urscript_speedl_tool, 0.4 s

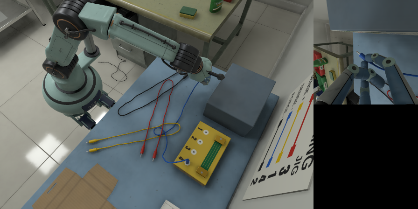R 170 657 504, 45 82 36, -77 56 -31, 16, tips 0 28 100, 10 1 145, -9 2 146. Base. Camera 744, -6 87 49, 100 6 0

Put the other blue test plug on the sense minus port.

speedl(in_tool([-0.012, 0.071, -0.051, 0.30, 0.19, 1.15]), a=5)
rq_move(254)
set_thumb([0.000, 0.000, 0.000])
set_index([0.000, 0.000, 0.000])
set_middle([0.000, 0.000, 0.000])
set_base([0.000, 0.000, 0.000])
